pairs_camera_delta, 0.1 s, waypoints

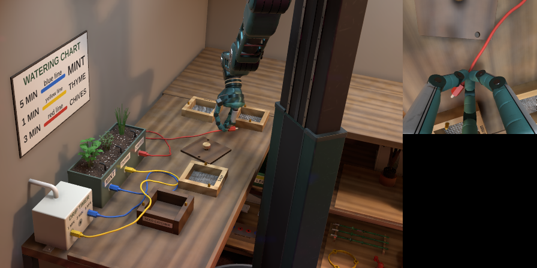R 81 -28 2060, -23 87 44, -44 -49 75, 0, tips 0 -11 153, 6 3 154, -6 3 154. Base. Camera 1042, 6 -86 -50

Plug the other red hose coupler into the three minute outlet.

position x=+5 y=+15 z=+7 rotation rx=+0.2 ry=+0.0 rz=-0.2 thumb thumb_x=+0 thumb_y=+14 thumb_z=-7 index index_x=-15 index_y=-9 index_z=-10 middle middle_x=+14 middle_y=-8 middle_z=-10 | base forward=+0 left=+0 turn_left=+0.0
